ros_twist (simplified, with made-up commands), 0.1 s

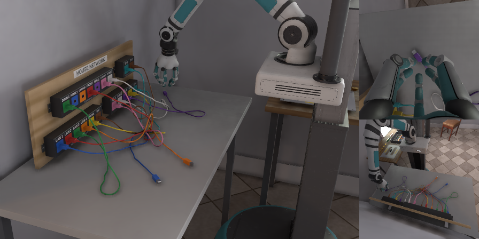R 634 -176 71, 11 -17 -98, -52 83 -20, 30, tips 0 -23 146, 22 -7 147, 14 19 146, -14 18 147, -22 -7 146. Base. Camera -5 1532 707, 29 -86 -41, -94 -33 3

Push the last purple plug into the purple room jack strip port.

twist: {linear: {x: 0.001, y: -0.005, z: -0.034}, angular: {x: 0.00, y: 0.00, z: 0.00}}
gripper: {position: 0.030}
thumb: {thumb_x: 0.000, thumb_y: 0.000, thumb_z: 0.000}
index: {index_x: 0.000, index_y: 0.000, index_z: 0.000}
middle: {middle_x: 0.000, middle_y: 0.000, middle_z: 0.000}
ring: {ring_x: 0.000, ring_y: 0.000, ring_z: 0.000}
little: {little_x: 0.000, little_y: 0.000, little_z: 0.000}
cmd_vel: {linear: {x: 0.000, y: 0.000}, angular: {z: 0.00}}
